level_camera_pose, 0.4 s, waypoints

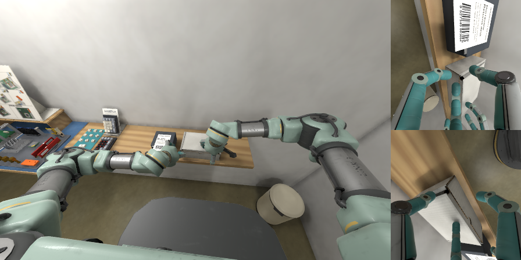R 87 563 386, 1 95 30, -91 13 -40, 85, tips 0 -52 147, 45 26 147, -41 24 146. L -100 561 378, 15 74 66, -41 -56 72, 33, tips 0 37 145, 16 -9 142, -15 -9 142. Base. Head 6 46. Camera 645, 0 72 69, 100 0 0
R522641347501595530409513460085t500500500i500500500m500500500 L475640345515574566459444572033t500500500i500500500m500500500 B500500500 E500500

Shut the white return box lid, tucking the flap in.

R522642346514594530412526460087m498501501 L464641340512556582481420557034t500487501i505497504m494496504 E499500
